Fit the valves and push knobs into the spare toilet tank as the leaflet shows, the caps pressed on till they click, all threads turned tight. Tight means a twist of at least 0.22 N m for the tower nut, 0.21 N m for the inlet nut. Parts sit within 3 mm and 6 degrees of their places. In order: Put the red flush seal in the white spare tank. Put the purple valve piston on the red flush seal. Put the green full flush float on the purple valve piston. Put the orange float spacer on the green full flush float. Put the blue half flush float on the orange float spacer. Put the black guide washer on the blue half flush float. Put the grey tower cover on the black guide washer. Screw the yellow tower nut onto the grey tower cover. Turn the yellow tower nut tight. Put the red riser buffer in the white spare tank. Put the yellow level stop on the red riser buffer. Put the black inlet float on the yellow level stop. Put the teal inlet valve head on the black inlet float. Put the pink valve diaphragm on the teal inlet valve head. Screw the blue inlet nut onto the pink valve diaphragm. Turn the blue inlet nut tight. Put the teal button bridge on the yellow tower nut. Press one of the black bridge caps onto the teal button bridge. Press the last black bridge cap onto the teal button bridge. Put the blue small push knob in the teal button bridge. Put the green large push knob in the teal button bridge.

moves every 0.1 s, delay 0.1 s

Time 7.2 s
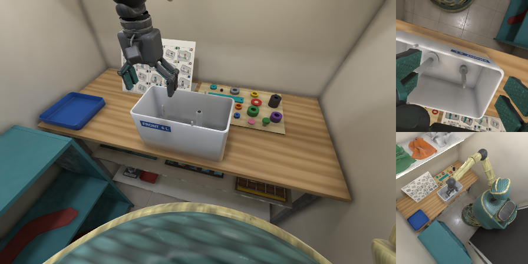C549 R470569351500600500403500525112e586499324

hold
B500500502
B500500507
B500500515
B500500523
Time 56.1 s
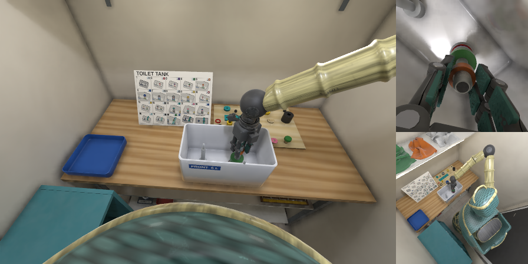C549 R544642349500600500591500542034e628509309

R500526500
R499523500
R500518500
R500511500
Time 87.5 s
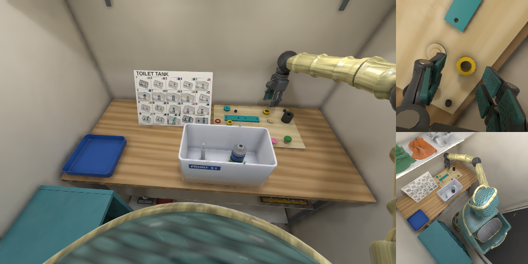C549 R607651441499600499478501597057e631560329

R500513503
R500504500
hold
hold
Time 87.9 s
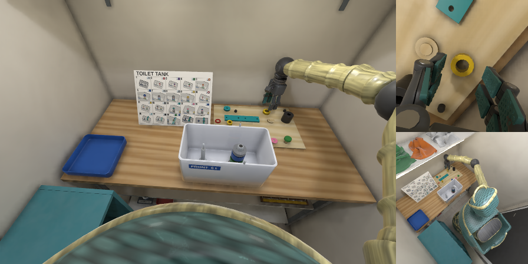C549 R608658444500600500477500597057e630564331

R499507500
R499515501500499500500
R499521500
R499522500
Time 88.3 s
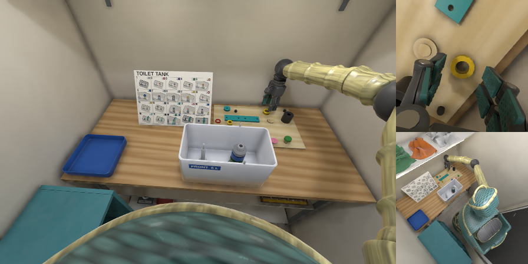C549 R608661444500600500476500597057e629566332

R499520500
R499515500
R499510500
R499505500
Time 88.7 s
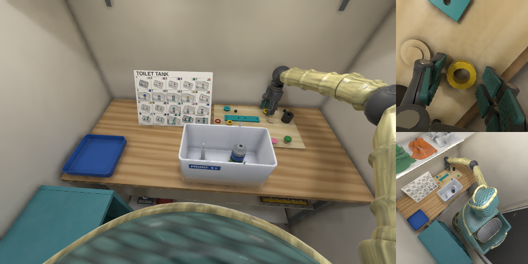C549 R608669444500600500476500597057e628571333

hold
hold
R500499500500500500474
hold
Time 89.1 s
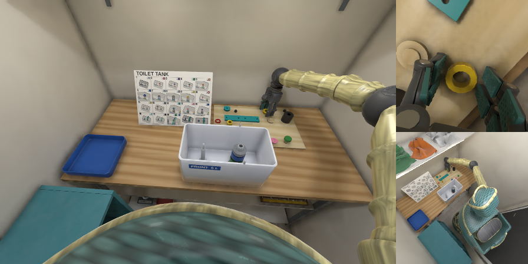C549 R607671444500600500476500597057e628572333

hold
hold
R499494500
R499483500
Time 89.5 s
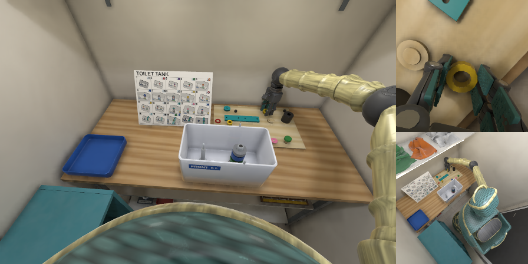C549 R608670444500600500476500597041e628571333

R499470499500499500500
R498461497500497500500
R494457491500492500500
R490458483500486500500e513468487
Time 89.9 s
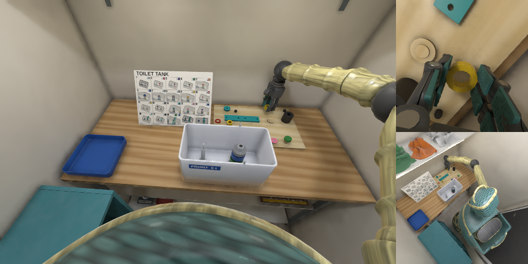C549 R607657443500600500472500596041e631562330

R485463475499483500500
R480470469499482500500
R477476465499481501500
R476479463499481501500
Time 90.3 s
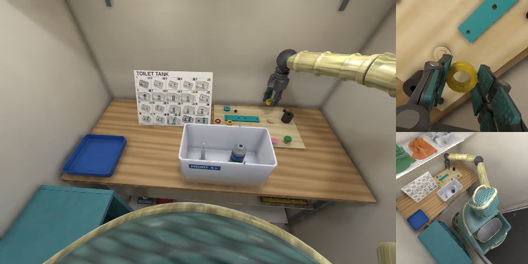C549 R600642432501600501449499586041e639550321

R475481462499482501500
R475482462499482500500
R475482462499481500500
R475481462498481500500
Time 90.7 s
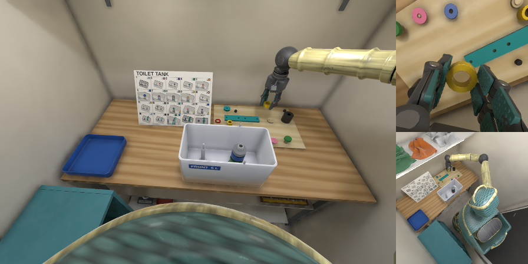C549 R591635418500600501430499571041e644544315

R476481463498481500500
R475481463499481501500
R475483462499481501500
R475484461499481500500
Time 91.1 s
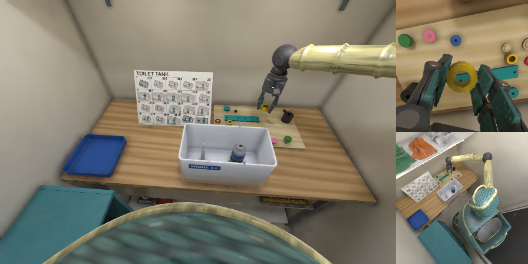C549 R581627401500600501413500549041e649538307

R474486461499481500500
R473488461499482500500
R473492460499482501500
R473495459499481501500
